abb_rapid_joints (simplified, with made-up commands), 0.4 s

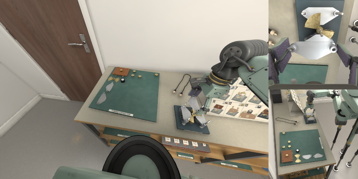R joints 103 106 -68 118 -65 101 -68, 519 -248 131, 0 1 -100, -100 3 0, 96. Torso joints 586. Base. Camera 234 12 495, 67 10 -74, 15 -99 0
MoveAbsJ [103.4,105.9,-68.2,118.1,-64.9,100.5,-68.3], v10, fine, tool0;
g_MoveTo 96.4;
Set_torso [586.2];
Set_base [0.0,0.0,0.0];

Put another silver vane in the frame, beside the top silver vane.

MoveAbsJ [108.7,106.4,-71.6,114.2,-67.1,99.4,-78.6], v200, fine, tool0;
g_MoveTo 87.5;
Set_base [-0.1,0.0,0.0];
